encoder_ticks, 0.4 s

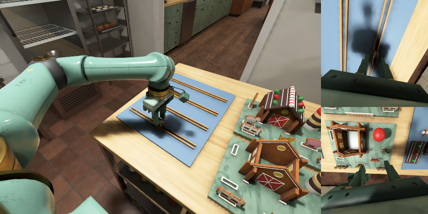R joints 113 51 -89 116 141 -118 90, 447 -214 179, 1 1 -100, 26 -96 0, 55. L joints 88 55 -81 111 118 -111 -3, 474 263 54, 0 0 -100, -100 6 0, 30. Torso joints 265. Base. Head 34 43. Camera 165 47 465, 60 41 -68, 56 -83 0
3333,2624,1038,3365,3655,707,3073,55,3045,2677,1125,3307,3394,789,2016,30,265,0,0,2048,2438,2537

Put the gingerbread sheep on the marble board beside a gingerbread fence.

3333,2625,1038,3365,3655,707,3073,55,3028,2676,1126,3305,3372,804,2008,30,265,0,0,2048,2438,2537
